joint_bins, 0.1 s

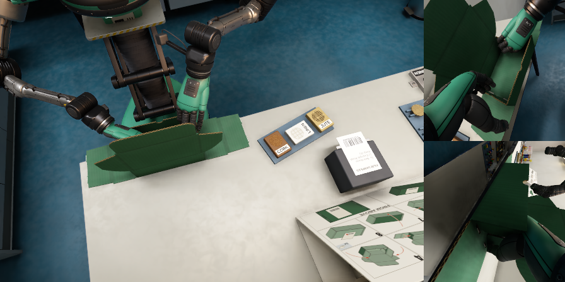R joints 39 42 -52 111 28 -39 -39, 552 -63 869, 78 -9 -62, 12 99 1, 0, tips 15 38 124, 20 51 125, 4 50 125, -13 48 122, -27 49 109. L joints 59 47 -47 113 66 -85 12, 474 135 957, -13 11 -98, -75 63 17, 76, tips 15 -2 124, 21 -93 125, 4 -93 125, -13 -92 122, -28 -93 108. Torso joints 252. Base. Camera 844 94 1565, -39 10 -92, 29 96 -2

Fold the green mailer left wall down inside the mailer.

128 128 128 128 128 128 128 0 128 128 128 128 128 128 128 128 128 128 128 128 128 128 128 121 138 135 128 142 137 106 188 128 125 128 128 128 128 128 128 128 128 129 128 128 128 128 128 128 128 128
